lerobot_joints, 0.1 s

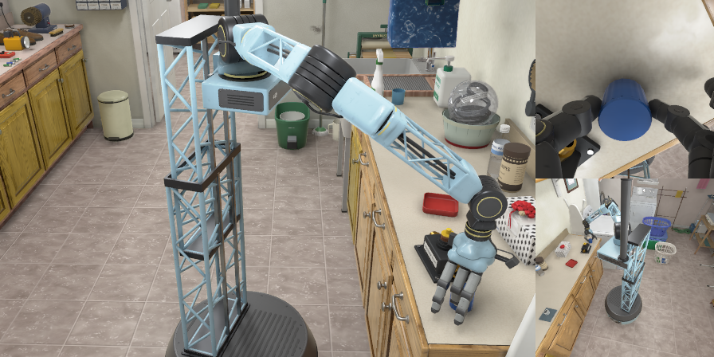R joints 52 84 50 75 110 -54 -52, 768 -316 48, -1 1 -100, -40 -92 0, 49, tips 0 -37 176, 30 95 176, 0 35 178, -30 94 176. Torso joints 839. Base. Camera 677 -1508 962, -30 83 -47, 94 33 -2
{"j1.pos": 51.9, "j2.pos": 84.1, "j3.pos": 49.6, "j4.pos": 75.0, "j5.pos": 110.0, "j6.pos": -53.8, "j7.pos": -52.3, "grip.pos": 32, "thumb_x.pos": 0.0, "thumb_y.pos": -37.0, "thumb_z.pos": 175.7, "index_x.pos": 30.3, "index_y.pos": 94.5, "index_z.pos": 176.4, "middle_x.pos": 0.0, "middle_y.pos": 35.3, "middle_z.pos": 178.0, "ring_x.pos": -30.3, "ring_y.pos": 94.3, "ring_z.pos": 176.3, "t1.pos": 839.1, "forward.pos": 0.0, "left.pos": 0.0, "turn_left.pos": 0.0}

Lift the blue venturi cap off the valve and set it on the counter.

{"j1.pos": 51.8, "j2.pos": 84.5, "j3.pos": 49.5, "j4.pos": 74.6, "j5.pos": 109.9, "j6.pos": -53.6, "j7.pos": -52.4, "grip.pos": 22, "thumb_x.pos": 0.0, "thumb_y.pos": -24.4, "thumb_z.pos": 172.7, "index_x.pos": 30.3, "index_y.pos": 95.0, "index_z.pos": 176.3, "middle_x.pos": 0.0, "middle_y.pos": 15.7, "middle_z.pos": 173.0, "ring_x.pos": -30.3, "ring_y.pos": 94.7, "ring_z.pos": 176.3, "t1.pos": 839.1, "forward.pos": 0.0, "left.pos": 0.0, "turn_left.pos": 0.0}
